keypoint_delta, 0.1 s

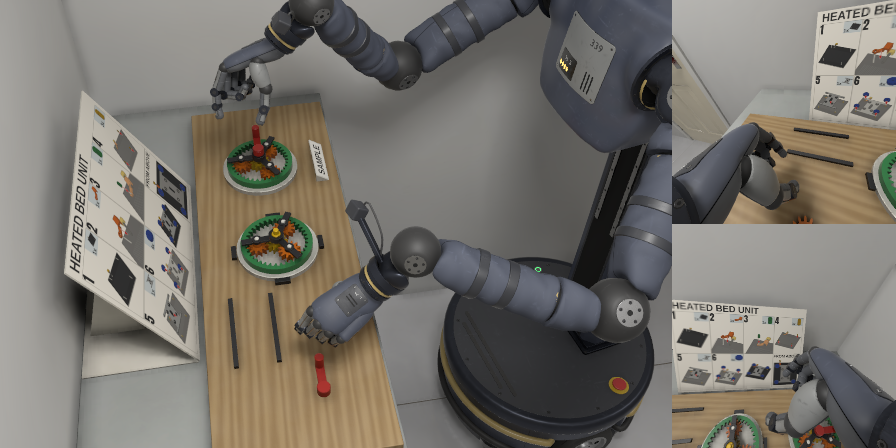R -173 835 1034, -11 89 -45, -97 0 24, 38, tips 15 10 124, 15 82 126, 6 44 74, -10 40 66, -21 39 59. L -44 1003 729, -33 88 34, 72 0 69, 23, tips 15 -21 124, 15 -73 125, 6 -44 74, -10 -41 65, -22 -39 60. Camera 1096, -1 73 68, 100 1 0

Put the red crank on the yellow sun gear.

R500500500495500502504500500t500500500i500500500m500500500r500500500l500500500 L515508454504500503498500497t500500500i500501500m500500500r500500501l500500499
